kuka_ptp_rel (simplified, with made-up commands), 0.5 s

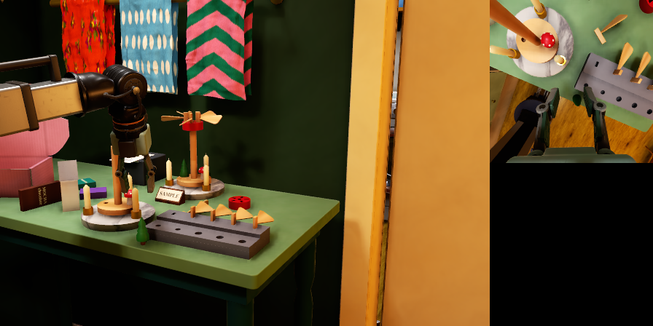R joints 20 97 69 69 10 -86 -47, 663 -180 119, 24 10 -97, 45 -89 2, 43. Torso joints 623. Base. Camera -168 -880 426, 86 45 -24, 47 -88 0

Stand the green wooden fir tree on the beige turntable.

PTP_REL {A1 2.13, A2 -2.37, A3 -16.2, A4 -16.2, A5 -1.37, A6 7.04, A7 15.11}
